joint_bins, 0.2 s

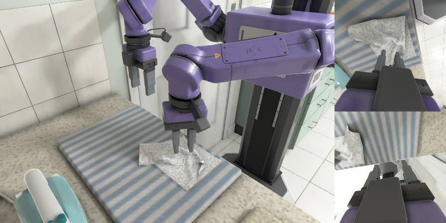R joints 142 17 36 84 -9 -88 59, 544 -150 157, 0 0 -100, 0 -100 0, 62. L joints 112 14 65 69 -33 -96 -49, 583 58 79, 0 -2 -100, -81 58 -1, 26. Torso joints 635. Camera 887 349 459, -55 -63 -55, -74 67 -3

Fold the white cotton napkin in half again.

128 128 128 128 128 128 128 168 129 122 125 119 132 133 156 71 128
